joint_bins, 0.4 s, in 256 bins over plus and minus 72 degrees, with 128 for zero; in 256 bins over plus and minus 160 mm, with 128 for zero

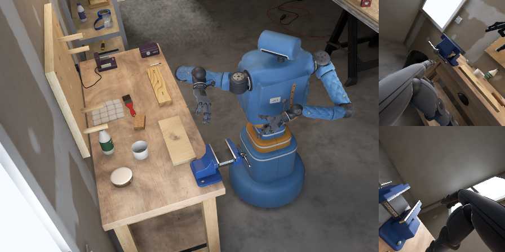R joints 92 124 -41 127 93 -66 2, 347 -546 269, 33 -38 -87, 94 10 31, 96, tips 16 -12 122, 29 106 124, 6 107 124, -13 40 67. L joints 69 10 -82 119 41 -38 110, 300 -222 55, -58 -76 -29, -81 56 17, 88, tips 17 13 122, 33 -142 96, 6 -40 64, -13 -38 60. Torso joints 248. Camera 1670 -870 1501, -72 14 -69, 28 95 -10

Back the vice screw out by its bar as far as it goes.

done
